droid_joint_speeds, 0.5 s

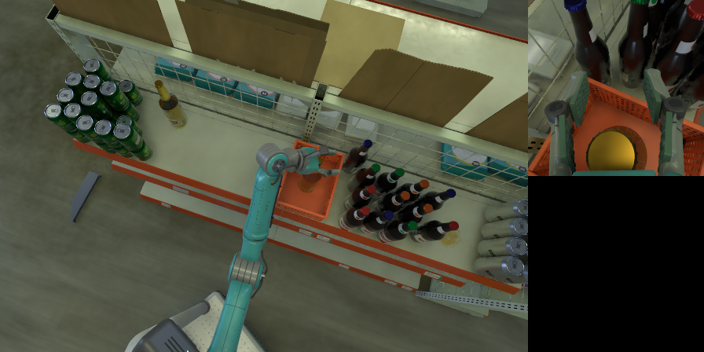R joints -34 58 76 -52 -96 -138, 1060 293 1186, 73 -46 -51, -54 -84 -2, 52. Camera 673 186 2171, 19 21 -96, 76 -66 0

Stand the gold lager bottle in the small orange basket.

[-0.12, 0.10, 0.10, 0.00, -0.31, -0.10, 0.27]
